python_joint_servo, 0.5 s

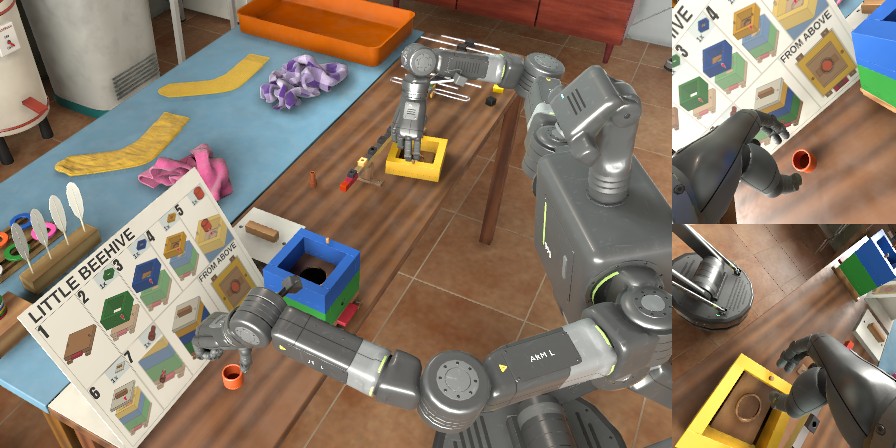R joints 106 107 -84 110 111 -93 -64, 280 -499 87, -10 -27 -96, 32 90 -29, 35, tips 15 22 124, 24 71 125, 7 72 125, -9 40 66, -22 39 60. L joints 96 18 -76 49 87 -62 -13, 716 97 78, 0 0 -100, -75 66 0, 53, tips 15 -13 124, 24 -81 126, 6 -81 125, -10 -40 66, -21 -39 60. Torso joints 180. Base. Camera 586 841 1050, -6 -74 -67, -100 8 0
right.servo_j([1.847, 1.866, -1.472, 1.928, 1.930, -1.627, -1.116])
right.gripper.move(0.035)
right.move_thumb(0.015, 0.022, 0.124)
right.move_index(0.024, 0.071, 0.125)
right.move_middle(0.007, 0.072, 0.125)
right.move_ring(-0.009, 0.040, 0.066)
right.move_little(-0.022, 0.039, 0.060)
left.servo_j([1.680, 0.320, -1.324, 0.851, 1.520, -1.075, -0.234])
left.gripper.move(0.053)
left.move_thumb(0.015, -0.013, 0.124)
left.move_index(0.024, -0.081, 0.126)
left.move_middle(0.006, -0.081, 0.125)
left.move_ring(-0.010, -0.040, 0.066)
left.move_little(-0.021, -0.039, 0.060)
torso.move(0.180)
base.move(0.000, 0.000, 0.000)

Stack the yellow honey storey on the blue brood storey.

right.servo_j([1.792, 1.883, -1.563, 1.940, 1.896, -1.498, -1.167])
right.gripper.move(0.030)
right.move_thumb(0.015, 0.025, 0.124)
right.move_index(0.024, 0.068, 0.125)
right.move_middle(0.006, 0.068, 0.125)
right.move_ring(-0.010, 0.040, 0.066)
right.move_little(-0.022, 0.040, 0.060)
left.gripper.move(0.054)
left.move_middle(0.007, -0.081, 0.125)
